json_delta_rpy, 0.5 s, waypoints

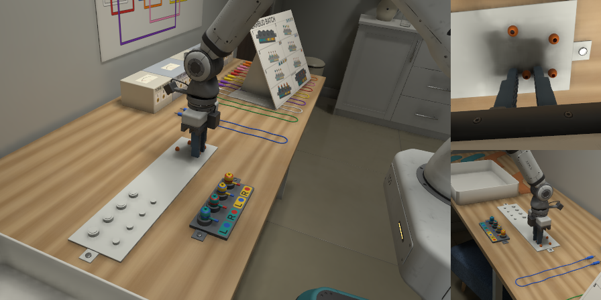R 608 -80 18, 1 0 -100, -8 -100 0, 20. Base. Camera 375 597 464, 20 -83 -52, -95 -29 10

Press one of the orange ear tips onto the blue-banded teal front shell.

{"arm": {"position": {"x": 0.1, "y": -0.3, "z": -0.7}, "rotation": {"roll": -0.1, "pitch": 0.2, "yaw": 0.0}, "grip": 0.08}, "base": {"forward": 0.2, "left": 0.0, "turn_left": 0.0}}
